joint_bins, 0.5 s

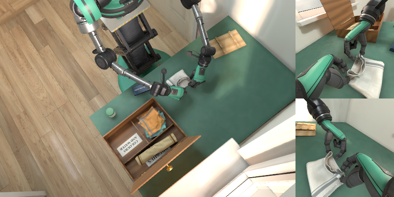R joints 35 11 -31 66 57 -61 -16, 533 -13 829, -25 31 -92, 79 62 0, 16, tips 15 31 124, 24 62 125, 6 62 125, -10 40 66, -21 39 59. L joints 41 26 -46 68 75 -54 -15, 535 73 829, -25 -31 -92, -80 60 1, 16, tips 15 -31 125, 24 -63 125, 6 -62 125, -10 -40 66, -21 -39 60. Torso joints 336. Base. Camera 960 -348 2203, -34 11 -93, 58 81 -12

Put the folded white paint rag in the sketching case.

144 126 130 126 129 115 135 59 128 126 128 128 130 128 128 130 128 128 128 128 128 128 128 143 126 131 125 128 115 134 57 128 131 128 128 126 128 128 126 128 128 128 128 128 128 128 128 128 128 128
